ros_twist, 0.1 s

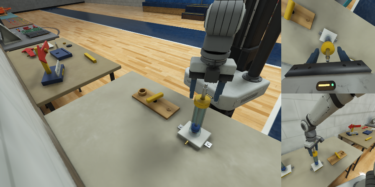R 396 256 211, 1 0 -100, -75 66 -1, 62. Base. Camera 720 509 519, -31 -73 -61, -90 44 -7

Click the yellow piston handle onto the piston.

twist: {linear: {x: 0.004, y: -0.010, z: 0.190}, angular: {x: 0.01, y: 0.04, z: 0.17}}
gripper: {position: 0.062}
cmd_vel: {linear: {x: 0.000, y: 0.000}, angular: {z: 0.00}}
